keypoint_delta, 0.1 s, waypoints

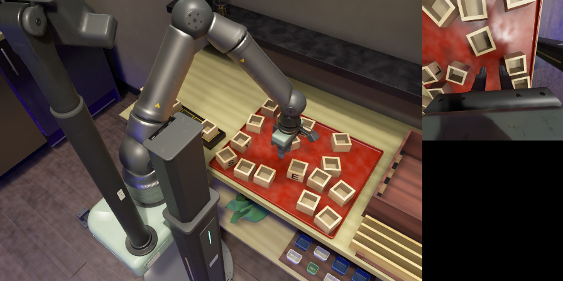R 181 895 693, 0 100 0, -65 0 -76, 25. Base. Camera 1795, -5 76 64, 100 7 0

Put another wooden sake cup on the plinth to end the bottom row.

R521500482504499501501500503 B500500500
